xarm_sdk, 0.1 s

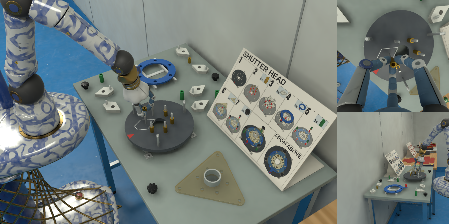R 431 -91 119, 23 13 -96, 64 -77 5, 10, tips 0 -13 146, 12 6 146, -11 6 146. Base. Camera 278 -1025 994, 18 70 -69, 96 -29 -4
arm.set_servo_cartesian([431.3, -90.6, 119.3, 177.2, -15.0, 40.5])
arm.set_gripper_position(62)
arm.move_thumb(0.0, -13.2, 146.0)
arm.move_index(12.1, 6.1, 145.9)
arm.move_middle(-11.3, 6.0, 146.0)
base.move(0.0, 0.0, 0.0)

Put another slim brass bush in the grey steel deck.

arm.set_servo_cartesian([431.4, -90.6, 112.1, 177.1, -15.0, 40.5])
arm.set_gripper_position(0)
arm.move_thumb(0.0, -4.9, 142.3)
arm.move_index(10.2, 3.4, 144.7)
arm.move_middle(-6.7, -0.3, 142.7)
base.move(0.0, -0.1, 0.0)
